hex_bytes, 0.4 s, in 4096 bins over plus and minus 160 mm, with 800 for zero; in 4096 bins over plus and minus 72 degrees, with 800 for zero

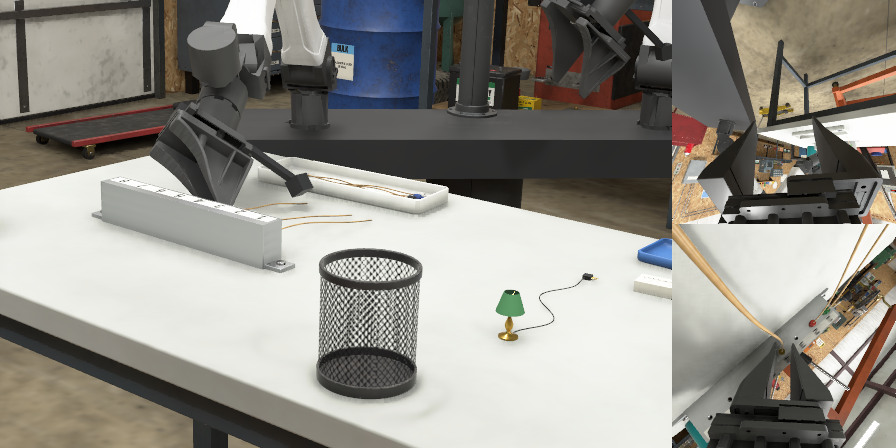R -117 359 1197, -13 41 -90, 54 -73 -41, 20. L 359 279 1645, -61 78 -11, 33 13 -93, 75. Camera 389, 1 30 96, 100 -3 0

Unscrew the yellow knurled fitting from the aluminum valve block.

7F47E1809A2A807541F538008007FF800800800000
